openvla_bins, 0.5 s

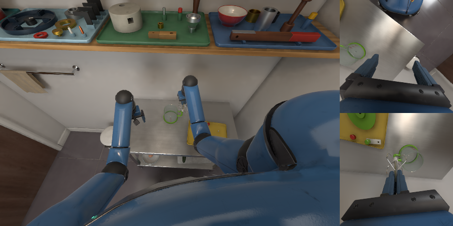R 94 -74 900, -5 38 92, -96 23 -15, 9. L -206 55 790, 0 55 84, -94 29 -19, 94. Base. Camera 958, 0 -55 -84

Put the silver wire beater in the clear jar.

66 114 146 129 107 95 0 128 128 128 128 128 128 255 128 128 128
